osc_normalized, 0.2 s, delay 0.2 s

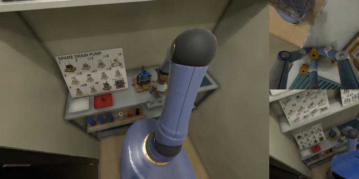R 393 -106 23, 0 0 -100, 100 3 0, 23, tips 0 -20 146, 17 10 146, -16 9 146. Base. Head -11 55. Camera 11 138 674, 57 -11 -81, -18 -98 0

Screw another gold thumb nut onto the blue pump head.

[0.000, 0.000, 0.040, 0.000, 0.000, 0.028, 0.91, 0.000, 0.000, 0.000, 0.000, 0.000, 0.000, 0.000, 0.000, 0.000, 0.000, 0.000, 0.000, 0.000, 0.000]
